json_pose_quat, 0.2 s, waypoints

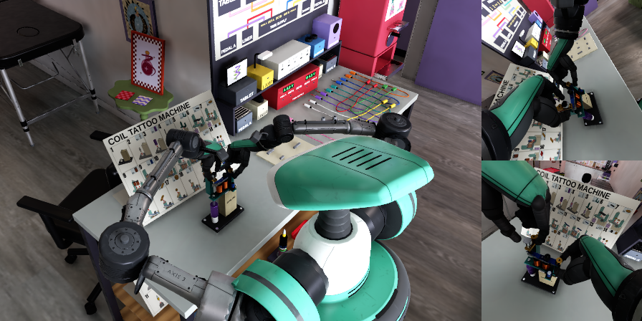R 465 -151 1060, 2 43 -90, 100 2 4, 4, tips 16 34 124, 16 59 126, 6 45 63, -10 43 56, -22 41 51. L 466 -73 1111, 1 -3 -100, -28 96 -4, 13, tips 15 -27 124, 16 -67 126, 6 -43 74, -10 -41 66, -21 -40 59. Base. Camera -223 566 1950, 51 -56 -65, -74 -67 0
{"right": {"position": [0.465, -0.151, 1.060], "rotation": [0.146, -0.679, -0.700, -0.168], "gripper": 0.004, "thumb": [0.016, 0.034, 0.124], "index": [0.016, 0.059, 0.126], "middle": [0.006, 0.045, 0.063], "ring": [-0.010, 0.043, 0.056], "little": [-0.022, 0.041, 0.051]}, "left": {"position": [0.466, -0.073, 1.111], "rotation": [0.001, -0.141, 0.990, -0.018], "gripper": 0.013, "thumb": [0.015, -0.027, 0.124], "index": [0.016, -0.067, 0.126], "middle": [0.006, -0.043, 0.074], "ring": [-0.010, -0.041, 0.066], "little": [-0.021, -0.040, 0.059]}, "base": [0.000, 0.000, 0.000]}

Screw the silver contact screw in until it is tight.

{"right": {"position": [0.465, -0.150, 1.061], "rotation": [0.146, -0.678, -0.700, -0.168], "gripper": 0.000, "thumb": [0.017, 0.049, 0.119], "index": [0.019, 0.040, 0.119], "ring": [-0.011, 0.043, 0.056], "little": [-0.021, 0.041, 0.051]}, "left": {"position": [0.465, -0.073, 1.110], "gripper": 0.014, "thumb": [0.015, -0.026, 0.124], "index": [0.015, -0.067, 0.126], "little": [-0.021, -0.040, 0.058]}}
